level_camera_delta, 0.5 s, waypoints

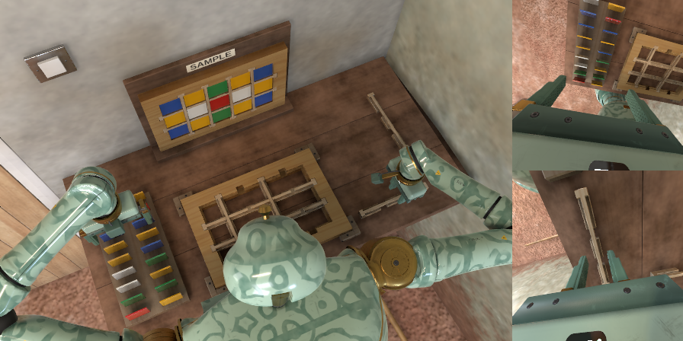R 358 1323 542, 0 100 0, -40 0 92, 36. L -314 1071 360, 0 100 0, 92 0 39, 110. Base. Camera 1384, -2 91 42, 100 2 0

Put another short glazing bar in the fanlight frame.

R499546499500500501500 L500500500 B500500500
